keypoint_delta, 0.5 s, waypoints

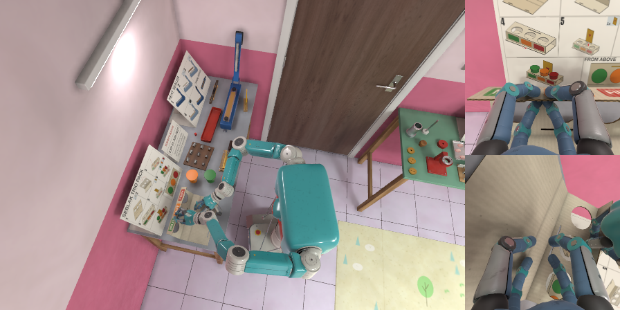R -181 1587 458, -72 56 -41, -69 -59 41, 30, tips 0 -22 123, 21 0 123, 0 21 123, -33 0 126. L -294 1523 409, -89 41 19, -14 -64 76, 6, tips 0 14 117, 13 0 118, 0 -5 122, -5 0 122. Base. Camera 1625, 1 89 46, 100 -1 0

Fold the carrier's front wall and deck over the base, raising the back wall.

R567501460491501512490496524t500500500i500500500m500500500r511500497 L501502500500502495498495504t500496498i488500493m500529475r528500476 B500500500
